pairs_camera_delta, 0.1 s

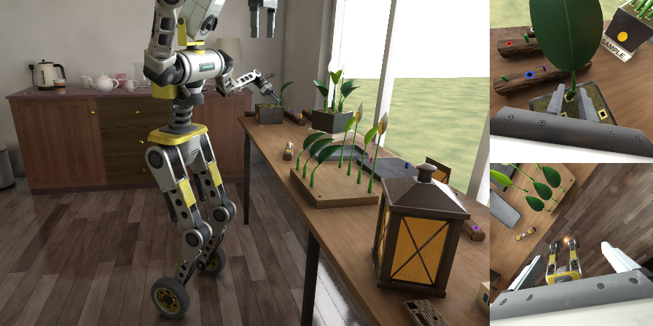R 55 -400 1064, -1 94 35, -44 31 -84, 110. L 202 -379 2100, 68 73 0, -35 33 -88, 26. Base. Camera 1315, 1 -94 -35

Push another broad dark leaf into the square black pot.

R: position x=+0 y=+0 z=+0 | L: position x=-6 y=-9 z=-1 | base forward=+0 left=+0 turn_left=+0.0
